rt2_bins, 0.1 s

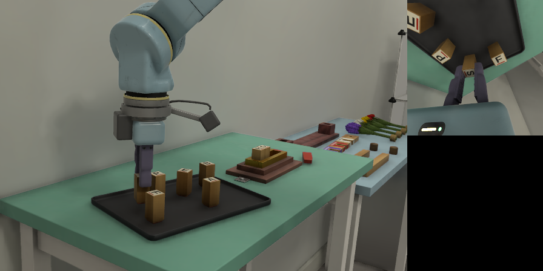R 588 121 56, 0 1 -100, -82 57 1, 18. Camera 159 601 268, 55 -80 -22, -82 -57 5

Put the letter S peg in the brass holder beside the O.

0 125 126 135 128 128 116 255
